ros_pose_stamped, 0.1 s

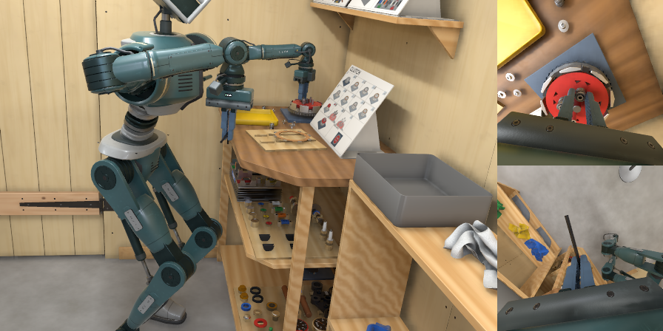R 382 -356 1027, 0 0 -100, -99 -13 0, 4. L 381 664 931, 1 0 -100, 35 94 0, 20. Base. Camera 758 -1472 1388, -25 90 -35, 95 30 7
right_pose: {position: {x: 0.3816, y: -0.3561, z: 1.0267}, orientation: {x: 0.752, y: -0.659, z: 0.001, w: 0.002}}
right_gripper: {position: 0.0040}
left_pose: {position: {x: 0.3811, y: 0.6637, z: 0.9309}, orientation: {x: 0.180, y: 0.984, z: -0.001, w: 0.003}}
left_gripper: {position: 0.0202}
base: {forward: 0.0000, left: 0.0000, turn_left: 0.000}

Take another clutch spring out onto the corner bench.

right_pose: {position: {x: 0.3816, y: -0.3561, z: 1.0268}, orientation: {x: 0.752, y: -0.659, z: 0.001, w: 0.002}}
right_gripper: {position: 0.0005}
left_pose: {position: {x: 0.3811, y: 0.6638, z: 0.9311}, orientation: {x: 0.180, y: 0.984, z: -0.001, w: 0.003}}
left_gripper: {position: 0.0003}
base: {forward: -0.0001, left: 0.0000, turn_left: 0.000}
